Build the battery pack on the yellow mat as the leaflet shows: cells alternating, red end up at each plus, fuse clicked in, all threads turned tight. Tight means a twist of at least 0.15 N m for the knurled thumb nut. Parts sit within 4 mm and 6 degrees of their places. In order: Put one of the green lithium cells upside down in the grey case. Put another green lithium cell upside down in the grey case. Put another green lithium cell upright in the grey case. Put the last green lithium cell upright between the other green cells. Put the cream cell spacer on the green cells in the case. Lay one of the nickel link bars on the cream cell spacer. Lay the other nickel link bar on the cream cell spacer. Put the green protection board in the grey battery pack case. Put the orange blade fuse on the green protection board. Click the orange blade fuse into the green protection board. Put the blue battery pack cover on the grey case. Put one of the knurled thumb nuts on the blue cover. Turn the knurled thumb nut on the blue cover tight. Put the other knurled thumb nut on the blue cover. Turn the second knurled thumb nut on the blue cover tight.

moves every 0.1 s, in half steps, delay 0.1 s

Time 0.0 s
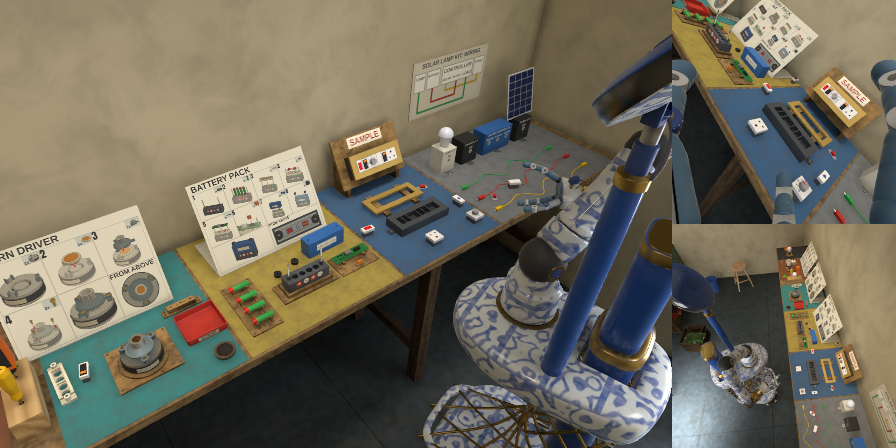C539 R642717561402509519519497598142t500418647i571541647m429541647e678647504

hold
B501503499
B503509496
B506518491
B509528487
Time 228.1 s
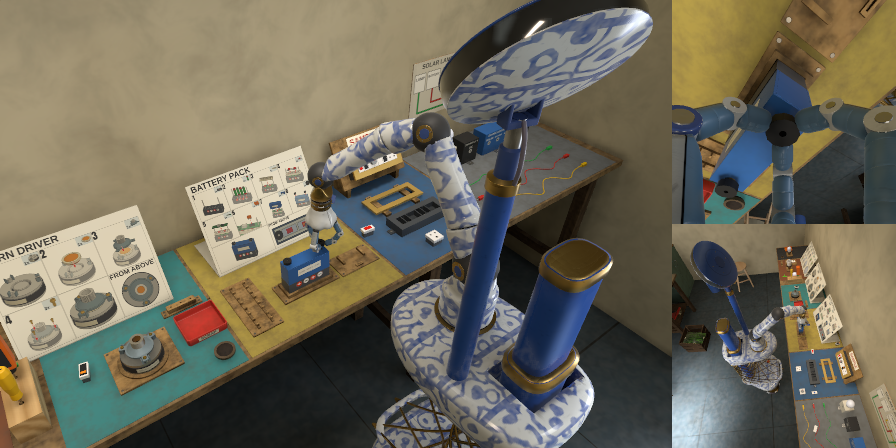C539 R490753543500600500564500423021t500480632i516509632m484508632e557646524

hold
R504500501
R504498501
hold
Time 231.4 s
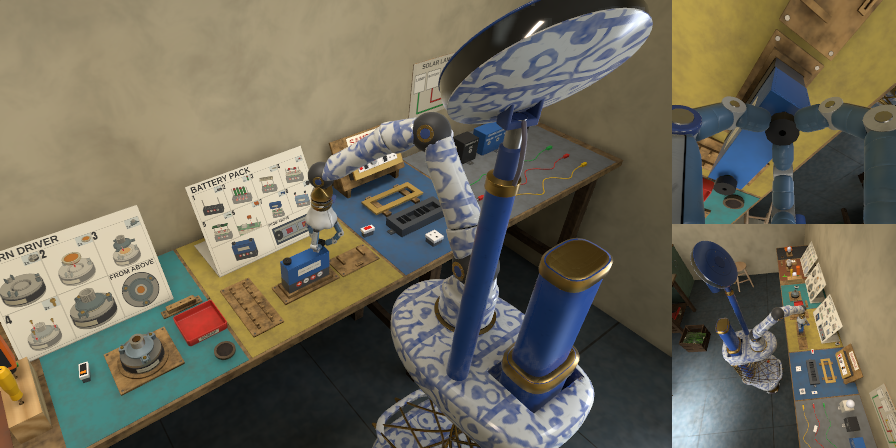C539 R491752543500600500564500423021t500480632i516508632m485508632e557646523

R500502500
R502502499
hold
R500502500
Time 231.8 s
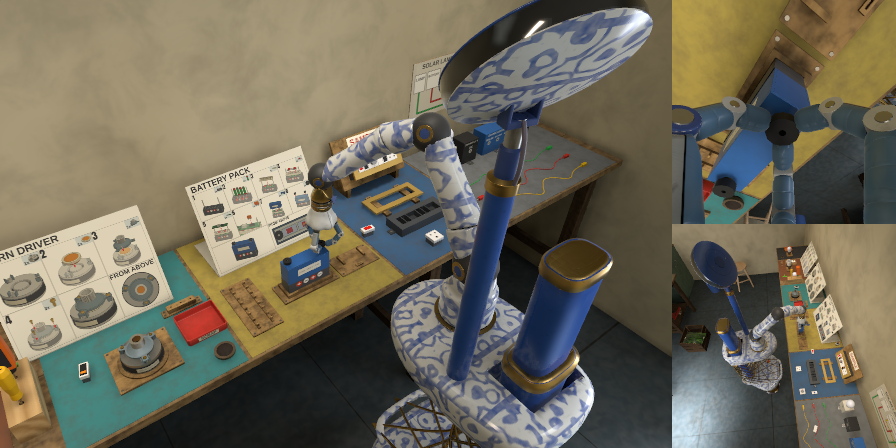C539 R491753543500600500564500423021t500480632i516508632m485508632e557646523

R498504501
hold
R500502500
R500502500
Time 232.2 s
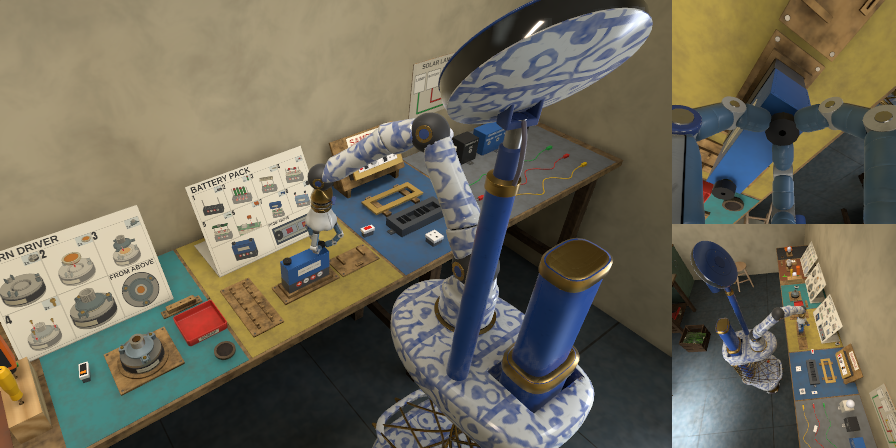C539 R490754543500600500564500423021t500480632i516508632m485508632e557647524

R500504500
R500502500502500499500
R500502500
R500502500499500498500
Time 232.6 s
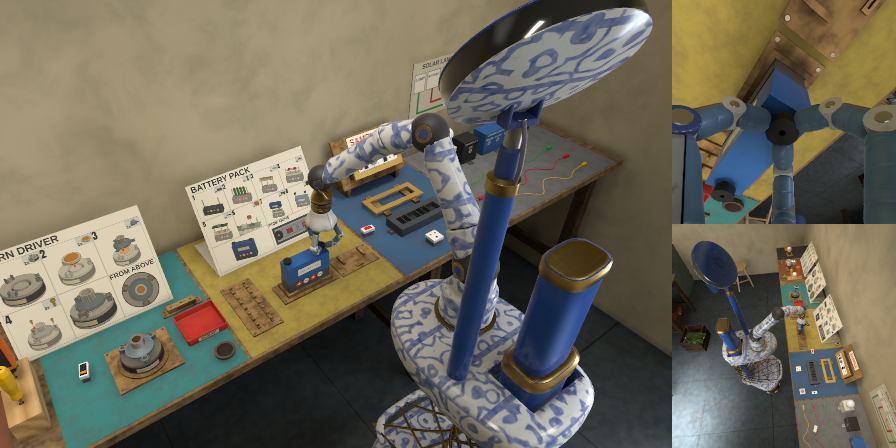C539 R490754543500600500564500423021t500480632i516508632m485508632e556647524

R500502500499500498500
R501502502
R500504500
R500504500
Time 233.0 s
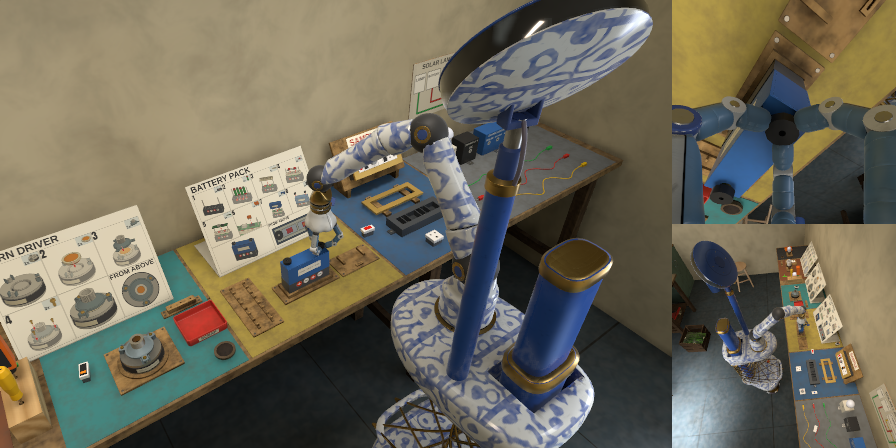C539 R490755543501600501564500423021t500480632i516508632m485508632e555647524

R500504500501500497500
hold
hold
hold
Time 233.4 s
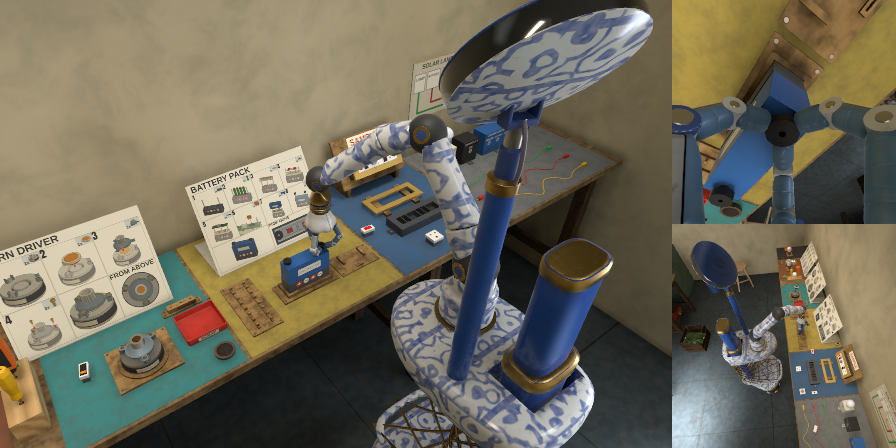C539 R490755543502600501564500423021t500480631i516508631m485508631e555647524

hold
R502502499502500499500
R500500500500500500500
hold
Rt500505498i494496497m504496497
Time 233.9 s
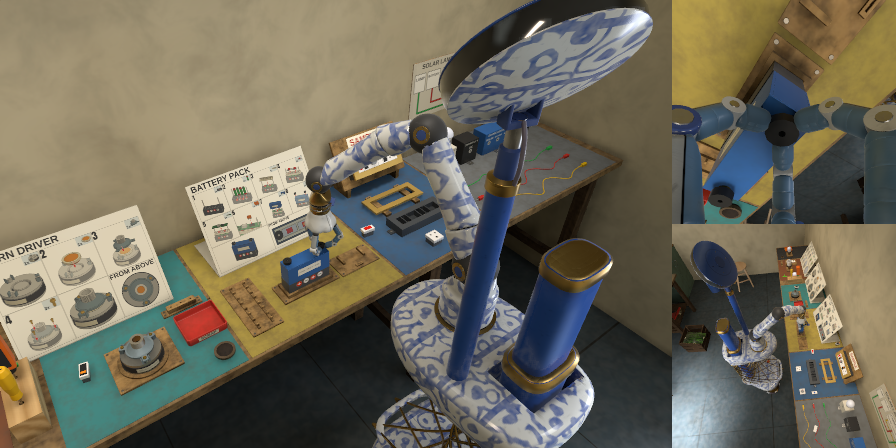C539 R490755543502600502564500423021t500480632i516508631m485508632e555647523

hold
hold
R500500500500502500500
R500500500499512503500
R501502502497528503500
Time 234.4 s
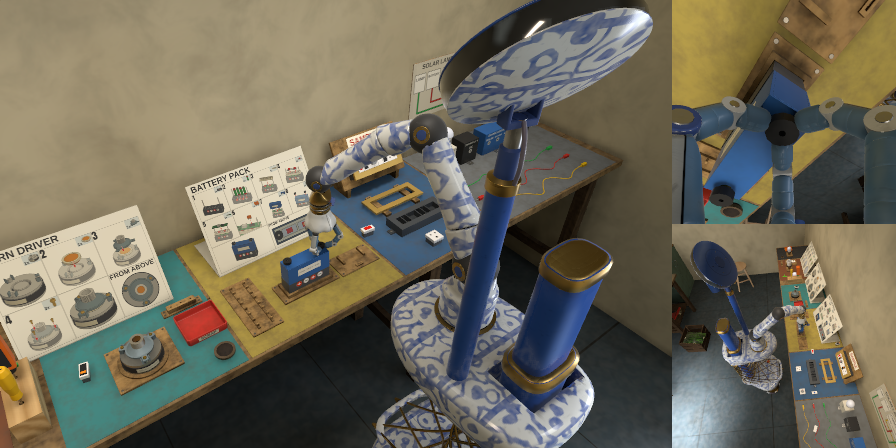C539 R490755543501600501561500421021t500480632i516509632m484507632e555647523

R501502502497562503500
R500502500496598501500
R500502500498614501500
R501502502498616501500
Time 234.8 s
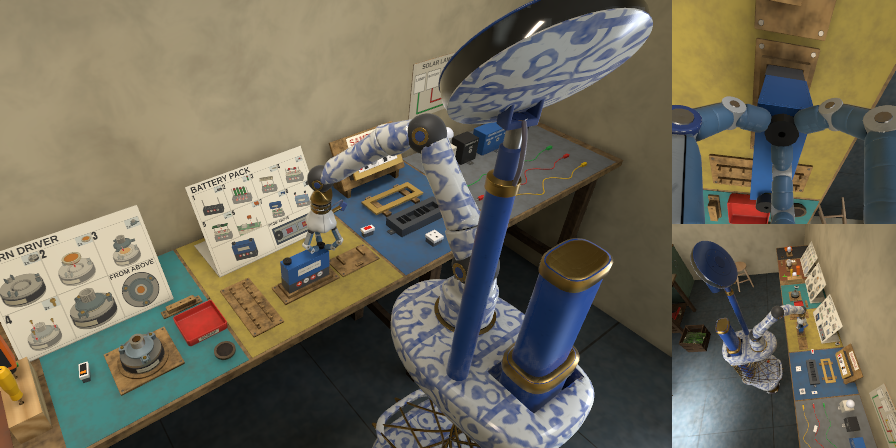C539 R490755543500600500503500400021t500480632i516509631m484507632e553645519

R503502501498616501500
R503502501497620499500
R500502500497618499500
R500502500498618501500
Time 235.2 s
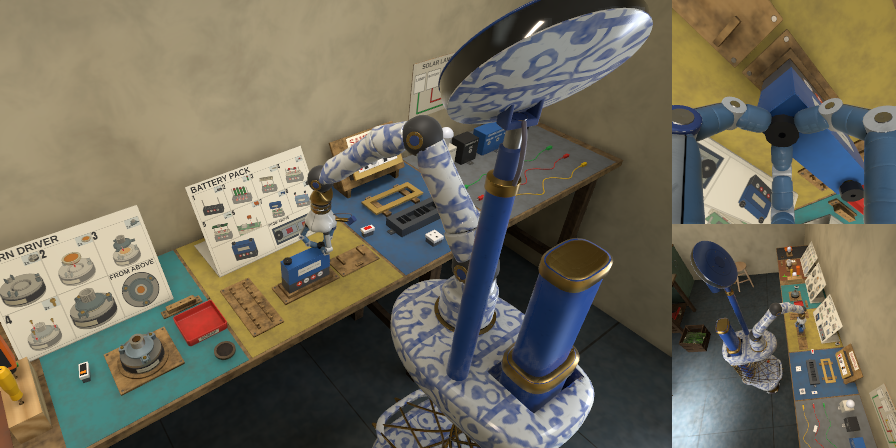C539 R490755543500600500425500433021t500480631i515509631m484507632e550644514

R502502499498618501500
R502502499497618499500i496495497m506497496
R502502499497618499500
R502502499498618501500
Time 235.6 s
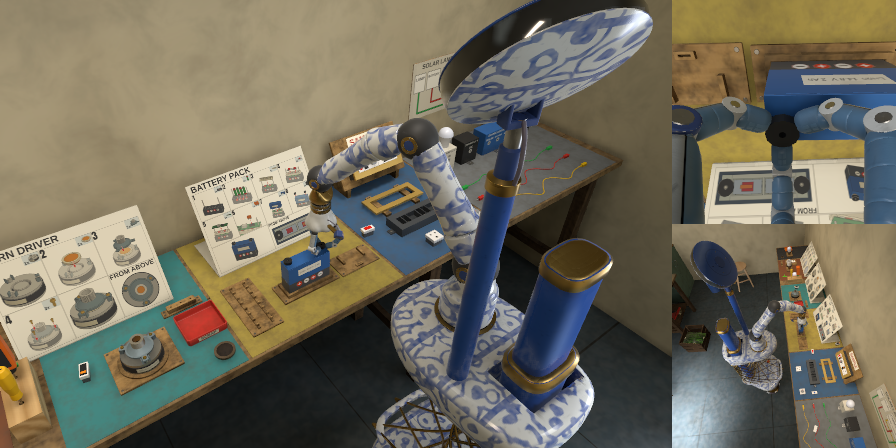C539 R490755543500600500401500515021t500480631i516509631m484508631e546643509

R502502499498618501500
R502504499498616501500
R500504500498616501500
R499502498497618499500
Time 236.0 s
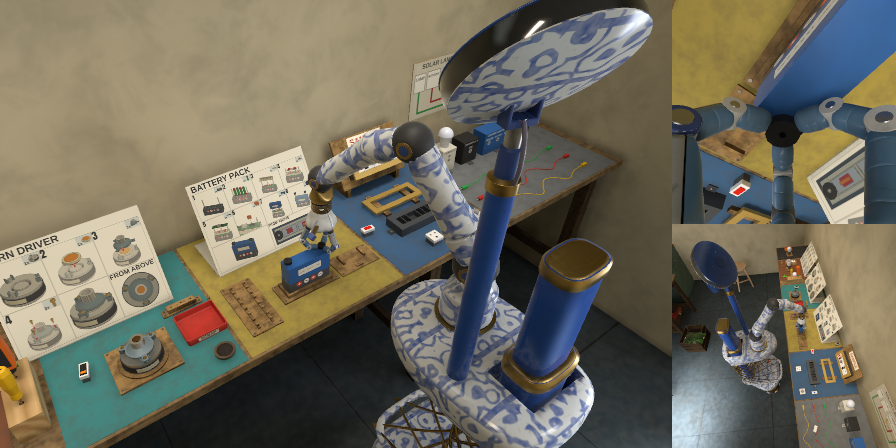C539 R490755543500600500448500585021t500480631i516509631m485508631e543643504

R499502498497618499500
R501504497499618498500
R501504497500618500500
R499502498500616500500
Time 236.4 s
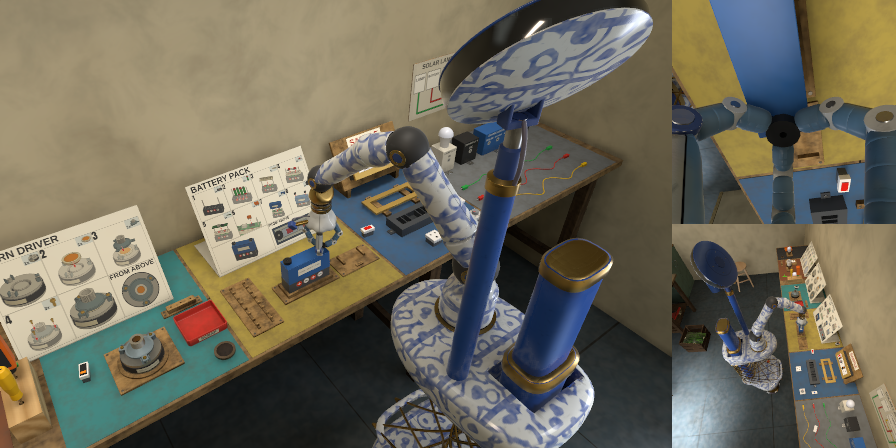C539 R491755543500600500532500595021t500481631i517509631m485508631e540644499

R499502498498618501500
R499504498498618501500
R499504498497618499500
R500504500499614498500
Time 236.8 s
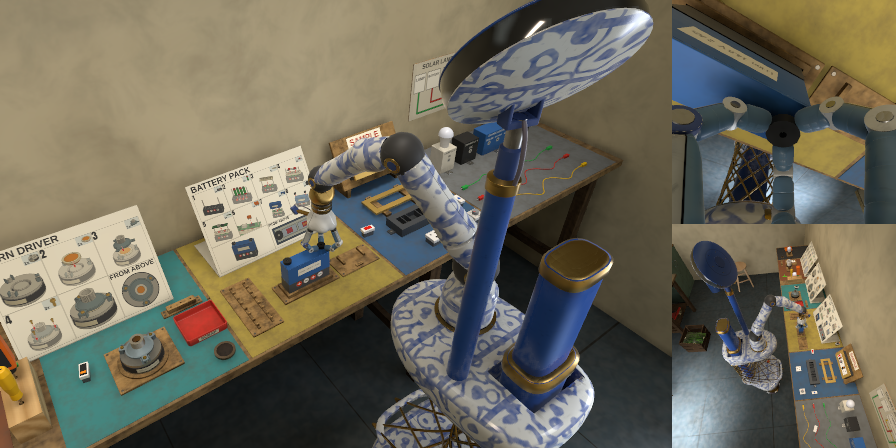C539 R490754543500600499593500536021t500480631i517509631m485508631e536645494

R500504500499598498500
R500504500500574500500
R500504500500542500500
hold
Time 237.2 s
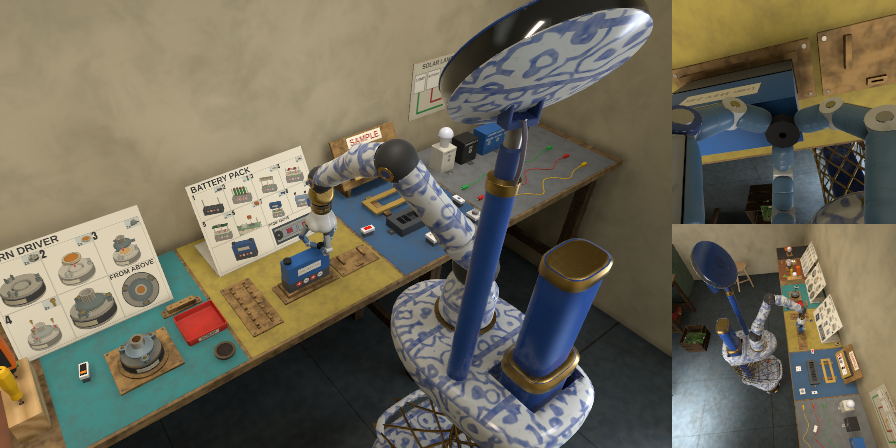C539 R490754543500600500599500483021t500480631i516508631m485508631e533646491

hold
R500500500500500500500
hold
hold
hold
R500500500
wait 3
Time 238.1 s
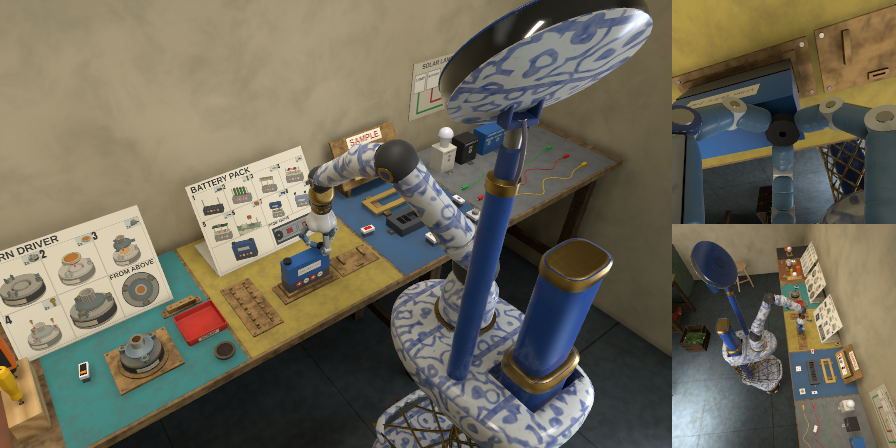C539 R490754543500600500598500481024t500479632i518509632m483508631e533646490

hold
Rt500502499i497498499m503498499
Rt500499500i499500500m501500500
Ri501500500m499500500
Rt500499500i502500500m498501500
Rt500498500i502501500
Rt500497500i503501500m497501500
Rt500497500i503502500m498501500
Rm497502500
Rm498502501
Rt500500501i501501501m498502501
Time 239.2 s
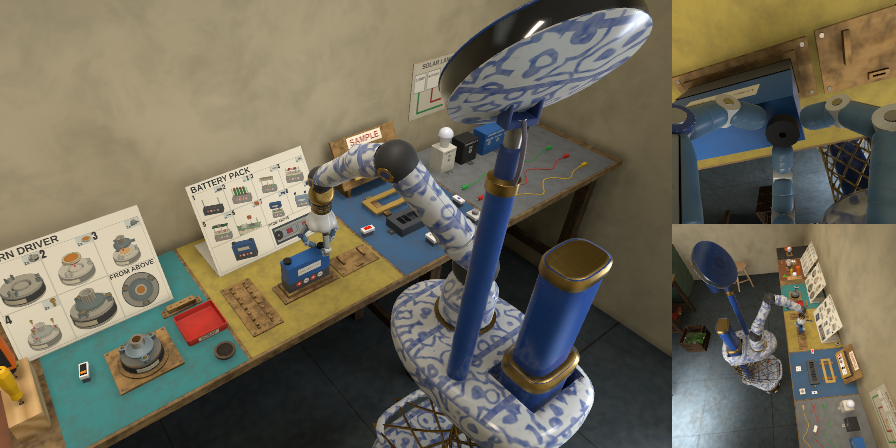C539 R490754543500600500598500481031t500475632i521511632m480510631e533646490

Rt500500501
hold
Ri500501500m499501500
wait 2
R501502502500488500500
R501504502500472500500
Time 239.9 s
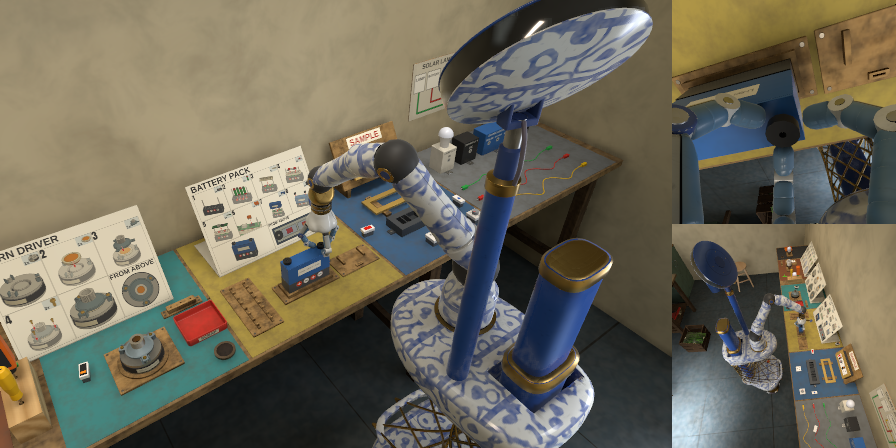C539 R490754543500600500598500482033t500475633i521512632m478512632e533646490

R500502500500436500500
R500498500502402499500
R500498500502386499500
R500498500502384499500
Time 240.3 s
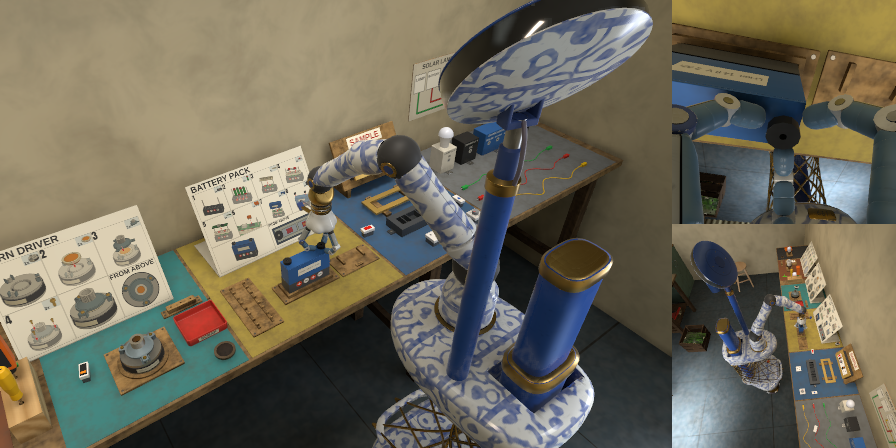C539 R490755543500600500589500546033t500475633i521513632m478512632e536645494

R500498500500384500500
R500498500500384500500
R500498500500382500500
R500498500503382501500
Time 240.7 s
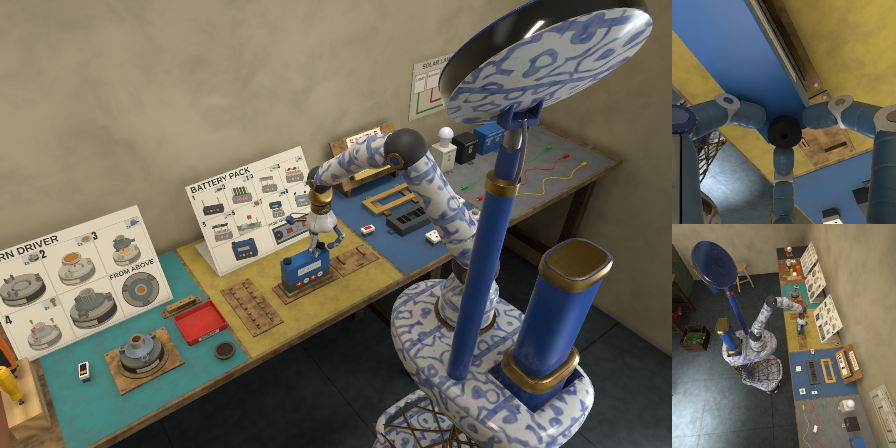C539 R490755543501600500522500598033t500475633i521513632m478512632e540644500

R500498500503384501500
R500500500500386500500
R500500500500384500500
R500498500502382499500
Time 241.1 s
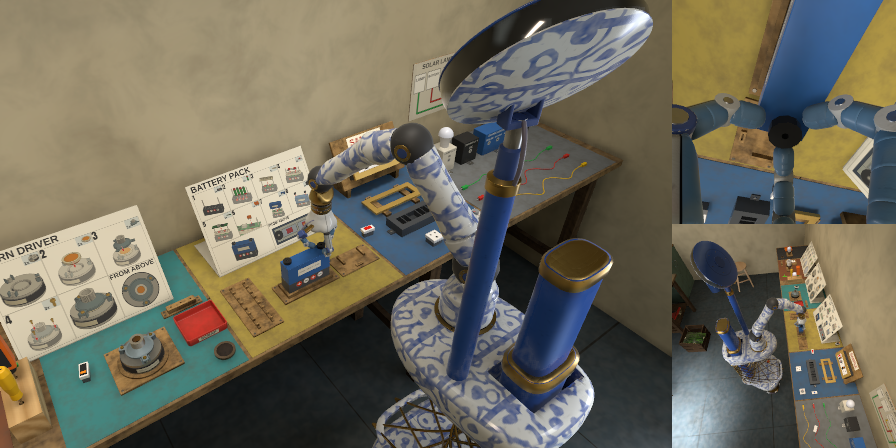C539 R490755543500600500438500579033t500475633i521513632m478512632e544643505

R500498500502384499500
R500498500502384499500
R500500500502384499500
R500498500502384499500
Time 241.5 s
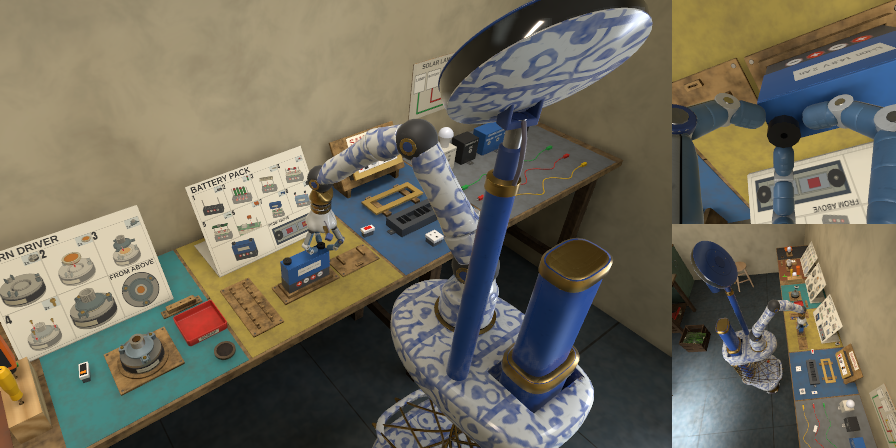C539 R490755543500600500400500503033t500475633i521513632m478512632e547643510

R500498500500384500500
R500500500500386500500
R500500500502384499500
R500498500503384501500
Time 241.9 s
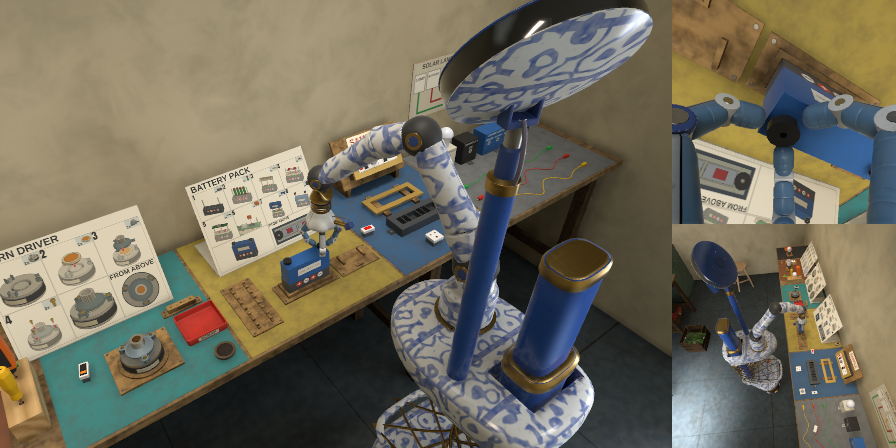C539 R490754543500600500434500425033t500475633i521513632m478512632e551644515

R500498500503384501500
R502500499502384499500
R499500498502386499500
R500498500502388499500
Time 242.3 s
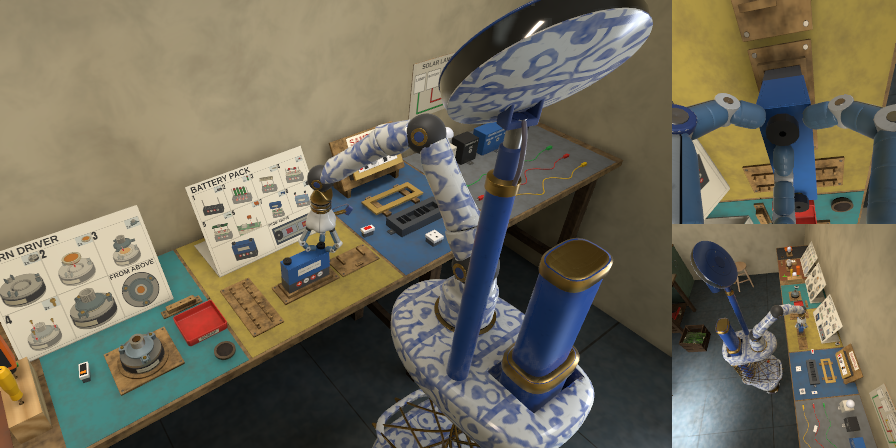C539 R490754543500600500515500401033t500475633i521513632m478512632e554646521

R500498500502404499500
R500498500500426500500
R500500500501460502500
hold
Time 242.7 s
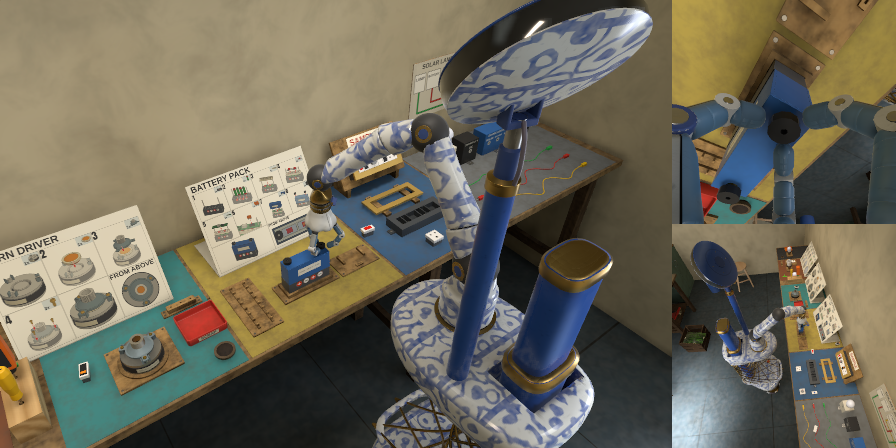C539 R490754543500600500564500423033t500475633i521513632m478512632e557647525

hold
hold
hold
R500500500500502500500t500505500i496497500m504498500
R500500500500504500500
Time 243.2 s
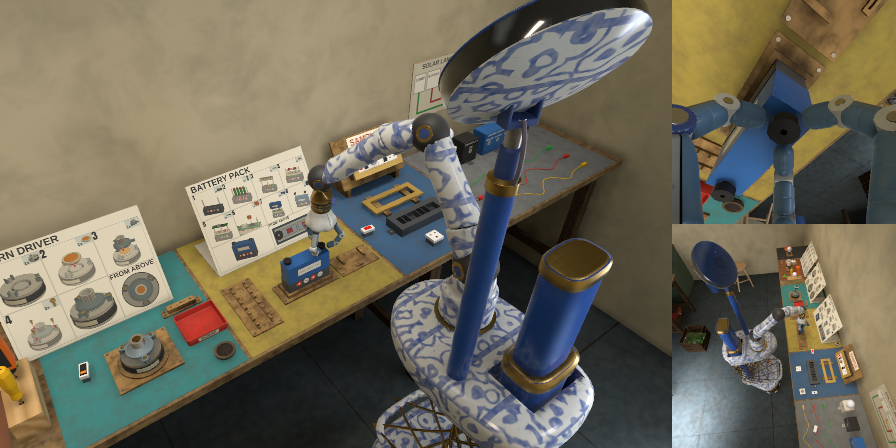C539 R490754543500600500564500423033t500475633i521513632m478512632e557647525

R500500500500508500500t500505500
R500498500500516500500t500504500i496498500m504498500
R502500499497530499500t500498500i496498500m504498501
R502500499497548499500i500501500
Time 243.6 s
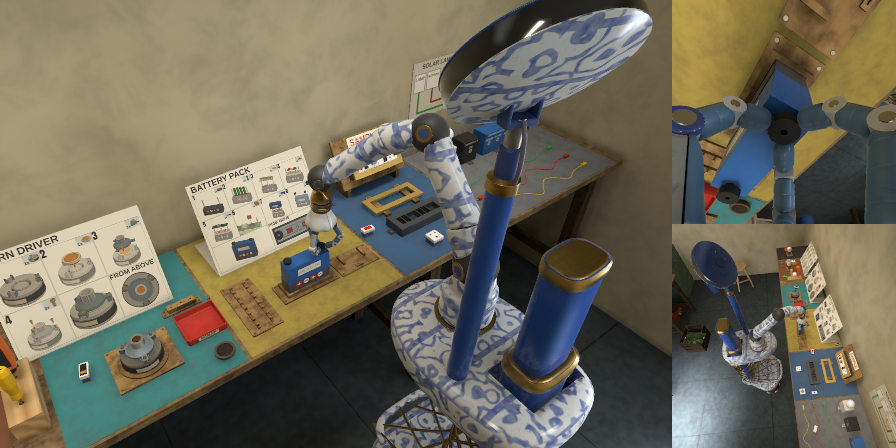C539 R490754543500600500559500419024t500480633i518510633m482510632e556647524

R500500500498576501500t500501499i499500499m500500499
R500500500500600500500t500504498i496498497m503498497
R500500500497612499500t500507497i493496496m505496496
R500500500498614501500i492496496m507495496
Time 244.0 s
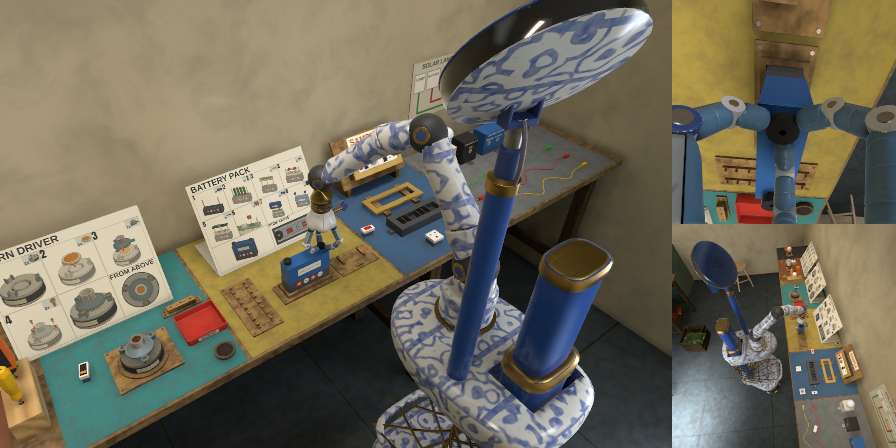C539 R490754543500600500509500400023t500480633i517510632m484510632e554646521

R500500500498612501500i493497496
R502500499497612499500
R502500499497612499500
R502500499499612498500
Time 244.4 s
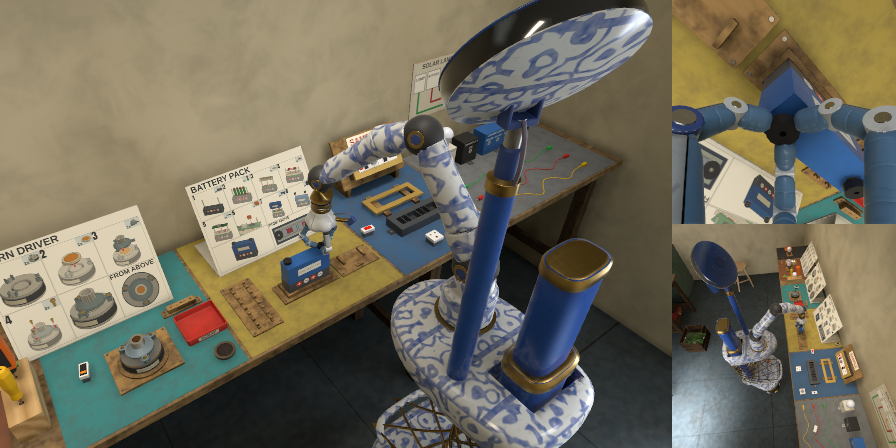C539 R490754543500600500431500428020t500481632i515509632m485510632e551644515

R500502500500612500500
R500502500498612501500
R502502499498612501500
R502502499498612501500
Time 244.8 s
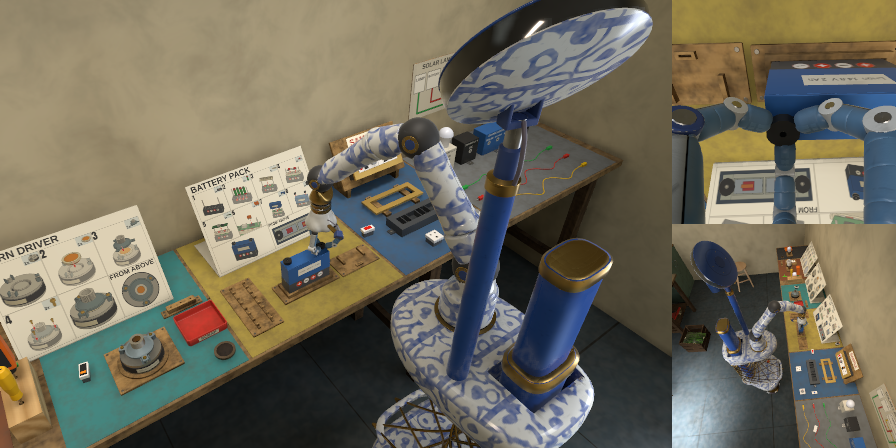C539 R490754543500600500400500504020t500481632i515509632m485510632e547643510

R502502499498614501500
R502502499497614499500
R502502499497614499500
R502504499498612501500
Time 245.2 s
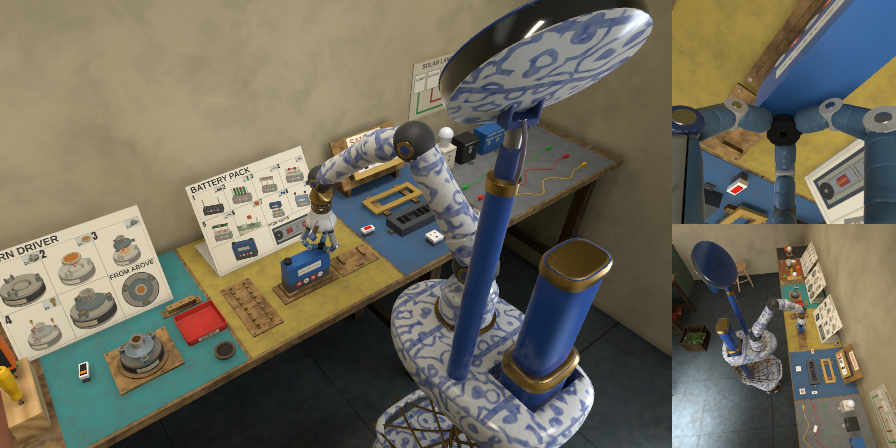C539 R490754543500600500445500584020t500481632i516509632m485510632e543643504

R502504499498612501500
R501504497498612501500
R501504497499614498500
R501504497499614498500
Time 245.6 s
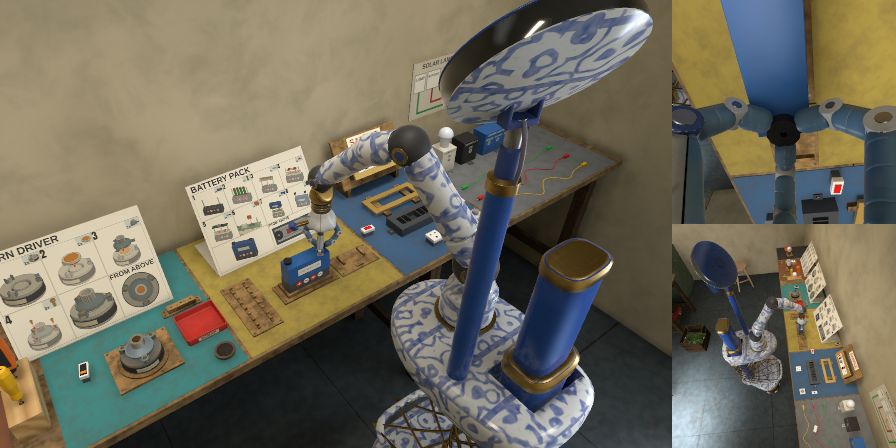C539 R491754543500600500526500596020t500481632i516509632m485510632e540643499

R502504499498612501500
R502504499498612501500i493498497
R502504499499612498500
R502506499499608498500e475512471
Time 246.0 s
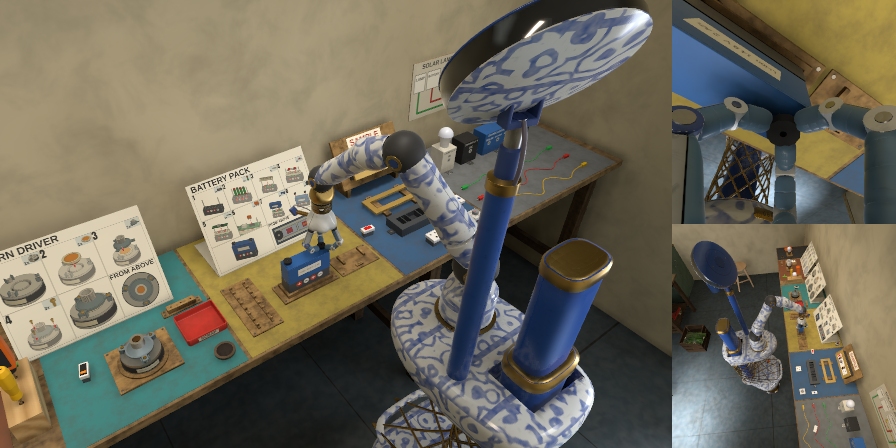C539 R491754543500600499585500553020t500481632i516509632m486510631e538644496

R502506499500594500500
R502504499500572500500
R502504499499540498500
R502506499499514498500
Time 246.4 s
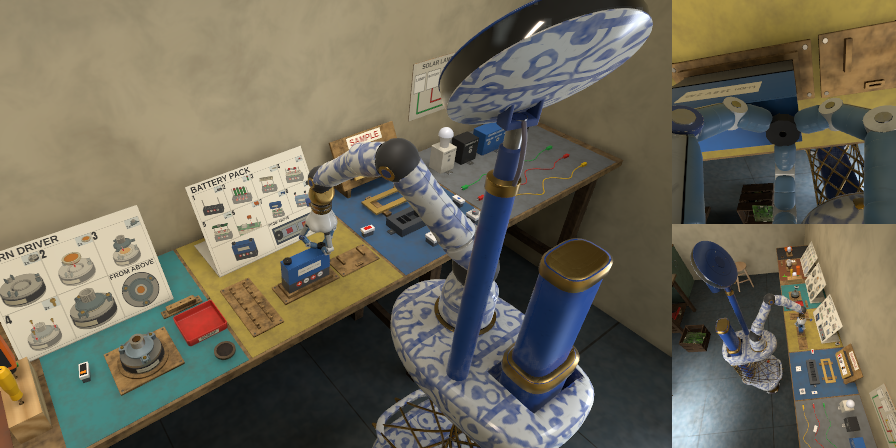C539 R490754543500600500599500483020t500481632i516509631m485509631e533646490

hold
R502504499500498500500
R500500500500500500500
hold
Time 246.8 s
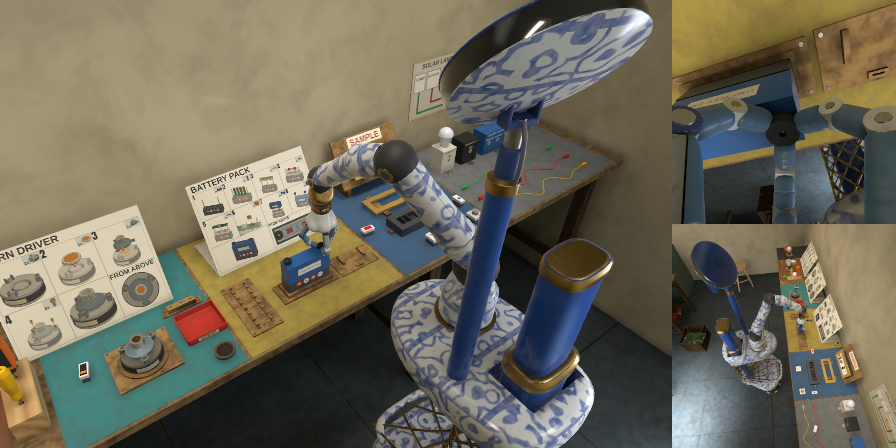C539 R490754543500600500598500480020t500481632i516509631m485509631e533646490

hold
hold
R500500500500500500500
hold
Rt500505497m505496498
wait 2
R502504499500486500500t500503498i496499498m503498498
R502506499500468500500t500501500i499500500m501500500
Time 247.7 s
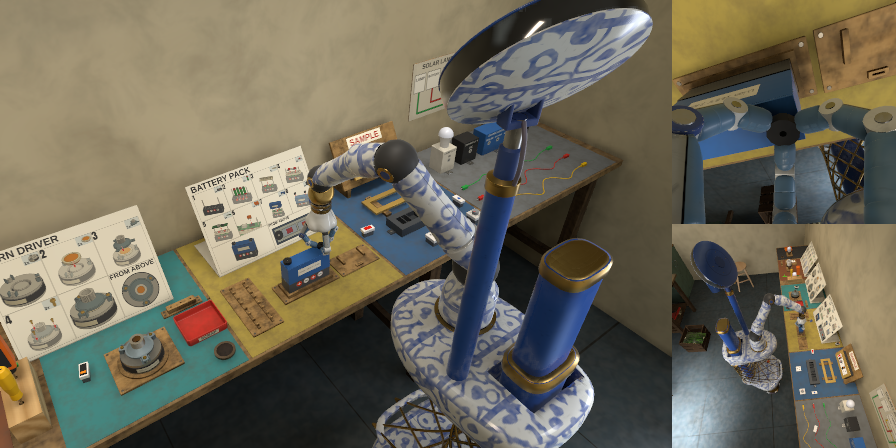C539 R490754543500600500598500481020t500481632i515509632m485509632e533646490

R502506499500434500500t500499500i501500500m500501500
R502504499502402499500t500498500i502501500m499501500
R502502499502386499500t500498500i502501500m498501500
R499500498500382500500t500498500i502501500m497501500
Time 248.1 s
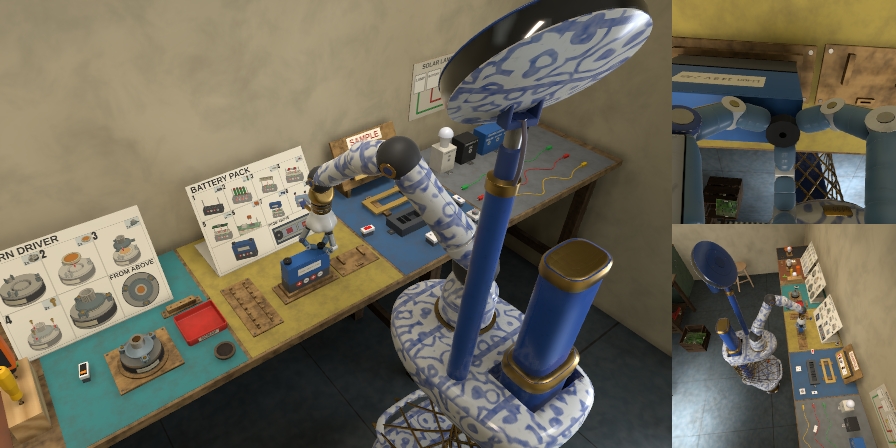C539 R491755543501600500594499535024t500479632i517511632m484510632e536645494

R497498499501382502500t500496500i504501500m495502500
R498498501501382502500t500497500i505502500
R500498500502382499500
R501498502502382499500i501501500
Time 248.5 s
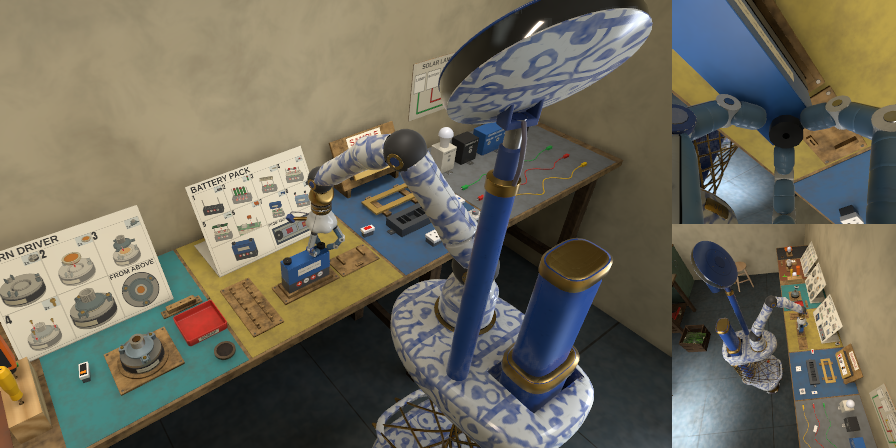C539 R491755543500600500532500595033t500475632i521512632m480512632e540644500

R500498500500384500500
R500498500500384500500
R500500500500384500500
R500500500503382501500
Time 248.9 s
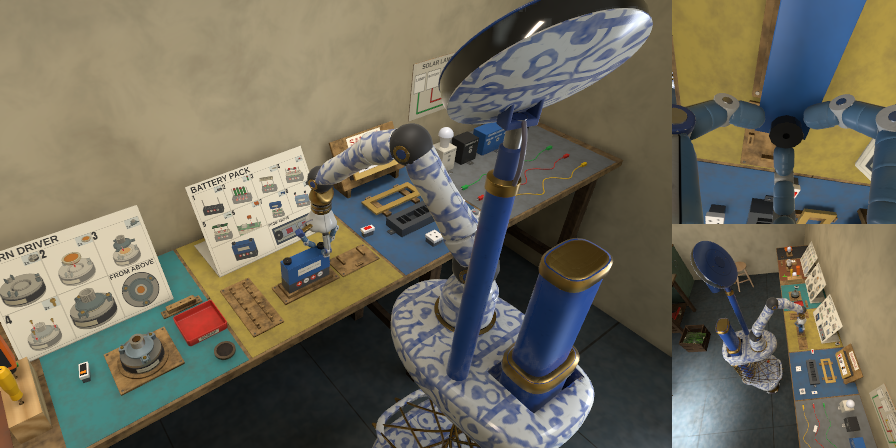C539 R491755543501600500458500591034t500475632i522513632m479512632e543643503

R500500500503384501500
R500498500502384499500
R500498500502384499500m499500501
R500500500500382500500
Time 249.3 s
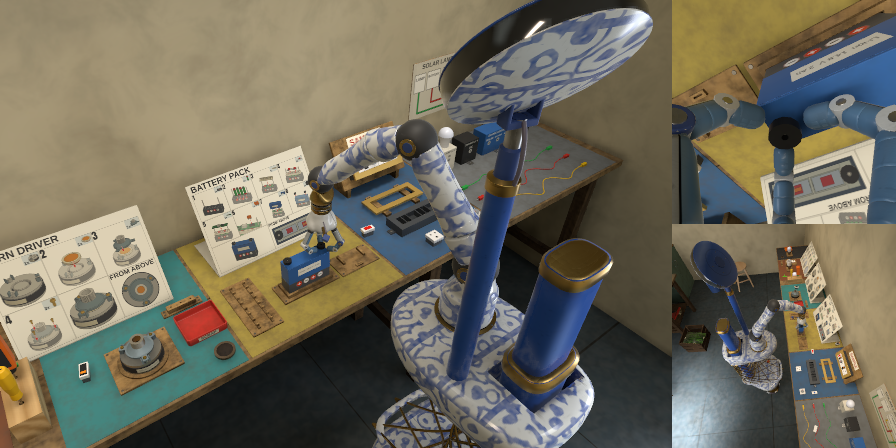C539 R491755543500600500401500515034t500475632i522513632m479512632e547643510

R500500500500384500500
R498498501502384499500
R500498500502384499500
R500500500502384499500
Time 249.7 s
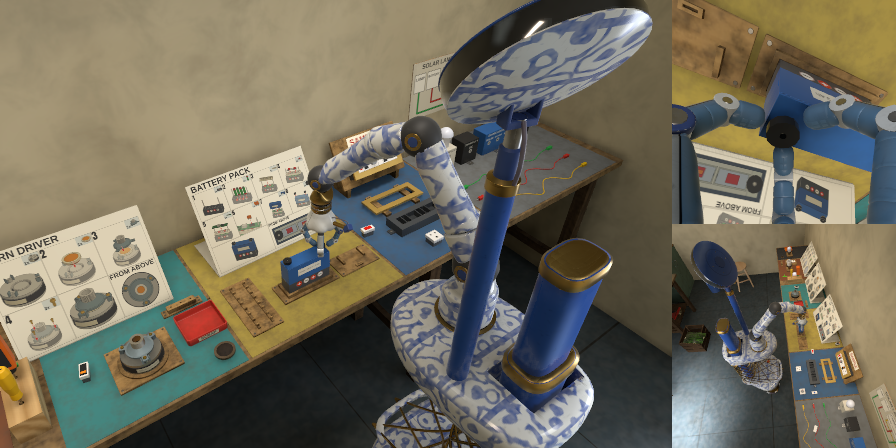C539 R490755543500600500419500442034t500475632i522513632m478512633e550644514

R500500500503386501500
R500498500503384501500
R502498499502384499500
R501500502502388499500
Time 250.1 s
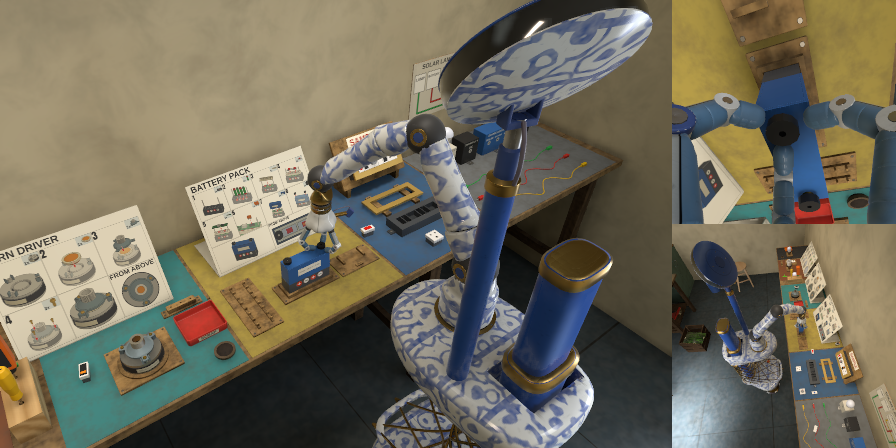C539 R490754543500600500504500400034t500475632i522513632m478512633e554646521

R500500500500404500500
R500498500500426500500
R500500500501460502500
hold
